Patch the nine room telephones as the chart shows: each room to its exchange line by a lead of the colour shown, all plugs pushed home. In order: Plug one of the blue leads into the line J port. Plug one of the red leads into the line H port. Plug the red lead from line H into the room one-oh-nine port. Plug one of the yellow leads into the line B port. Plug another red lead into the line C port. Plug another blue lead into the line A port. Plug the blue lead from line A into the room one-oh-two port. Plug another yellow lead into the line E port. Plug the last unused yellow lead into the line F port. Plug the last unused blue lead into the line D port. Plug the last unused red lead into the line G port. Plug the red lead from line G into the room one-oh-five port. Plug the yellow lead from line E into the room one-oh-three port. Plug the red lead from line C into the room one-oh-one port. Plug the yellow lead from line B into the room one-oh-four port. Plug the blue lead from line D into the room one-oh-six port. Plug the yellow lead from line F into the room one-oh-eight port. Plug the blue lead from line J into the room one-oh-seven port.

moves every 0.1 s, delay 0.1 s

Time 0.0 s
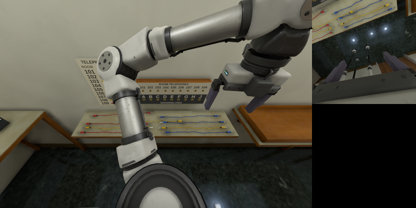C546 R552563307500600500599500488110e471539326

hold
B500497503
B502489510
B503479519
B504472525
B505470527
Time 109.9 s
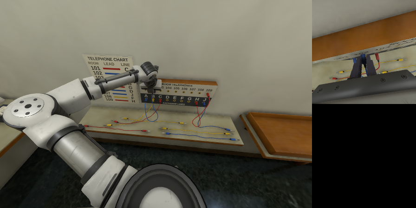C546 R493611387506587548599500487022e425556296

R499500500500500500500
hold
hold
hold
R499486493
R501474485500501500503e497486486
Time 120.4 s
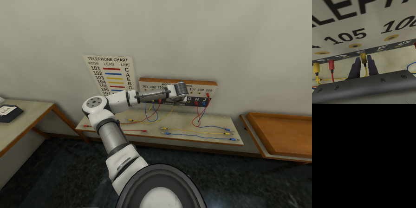C546 R530631383505585552599500489026e442580322

hold
hold
hold
R500486492
R499474484500499499500
R497479480500492499500e499487498
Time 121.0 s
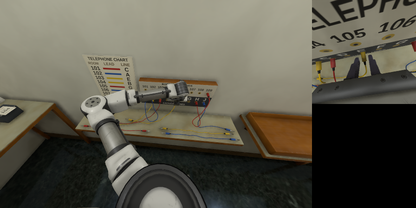C546 R530627380506585552599500489026e441579321

R496495479499485500500e506491504
R497507479499482500500e509497507
R497512480499481500500
R496515481499480500500
R496516482500480500500
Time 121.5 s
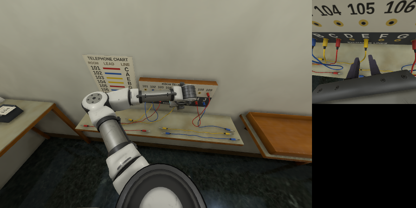C546 R528627369491586551598499518026e444576323

R497517482500481500500
R497517483499481500500e512497509
R497518483499481500500e514482509
R496518484499481500500e517480509
R496518485499481499500e516486508
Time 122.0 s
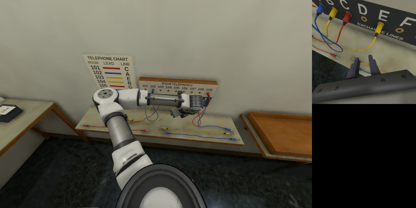C546 R526637359473586543584499555026e452573329

R496520485500481499500e517490508
R496520486500480500500e513498508
R495520488499480500500
R493521490499481500500
R491522493499481500500
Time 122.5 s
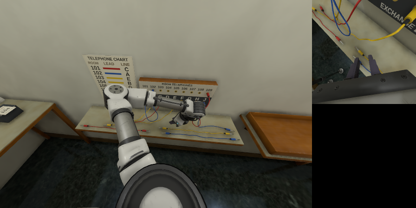C546 R523648353460586530559499581026e459575332

R490521499500481499500
R489520505500481499500e500514501
R489521508499483500500
R491522508499486500500
R495515505500491500500
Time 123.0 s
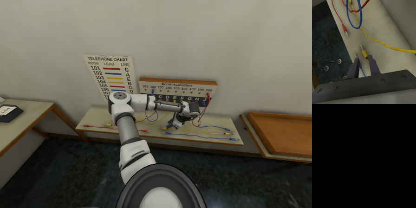C546 R518658354453587516532500595026e459583333

R498505502
hold
hold
R495512502500501500500
R490524503500502500500
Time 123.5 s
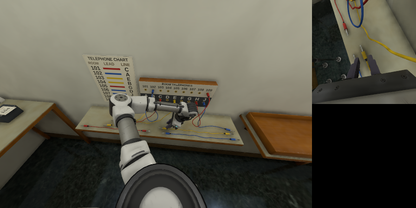C546 R517661355452587514527500596026e459586333

R491525502
R496520500e499507499
R500514500
R500509500
R500504500
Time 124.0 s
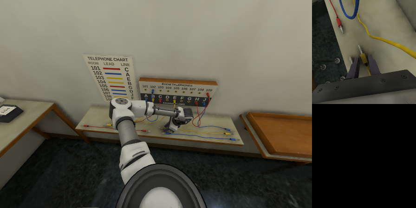C546 R514672356452587515529500596026e458590332

hold
hold
R500500500500500500474
hold
hold
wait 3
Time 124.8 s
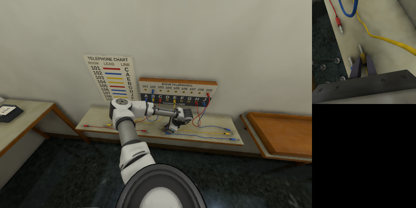C546 R514672356452587515529500596013e458591332

hold
hold
R501489500
R502479499500501500500
R506477496500508500500
R511480493500516500500e502481502
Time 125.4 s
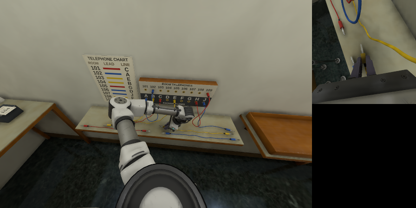C546 R515666355453587517533500594012e457588332

R516482492500519501500
R518484491500519501500
R519484492500519500500
R518482494500519500500
R517481496500520500500e504483501
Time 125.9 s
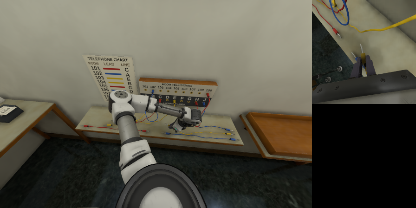C546 R524657351462586532564500577012e460580333

R517481499501520500500e502481500
R516480503501519500500e500481499
R515479505500519500500e500482498
R513478508500519501500
R512480509500520500500
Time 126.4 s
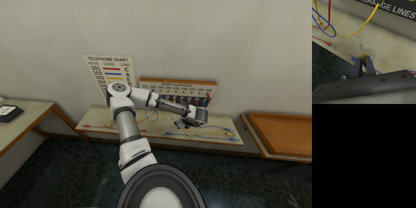C546 R532647352474586544586500552012e461572333

R512480512500520500500
R511480514501519500500
R510481516501519500500e490485491
R509483517501520500500e489486490
R508485519500520500500
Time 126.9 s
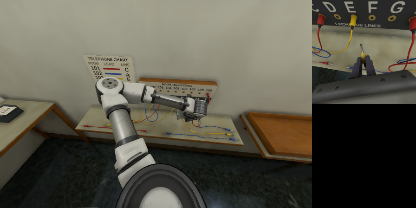C546 R538636359491586551598500518012e456564329

R508487520500519500500
R506490522501515500500
R505494521501511500500
R503497513500506500500
hold
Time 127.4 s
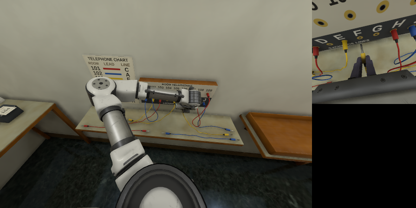C546 R541631370505586552600500490012e451562326

hold
R499500500
hold
R500500500
hold
R500500503500501500500e500497499
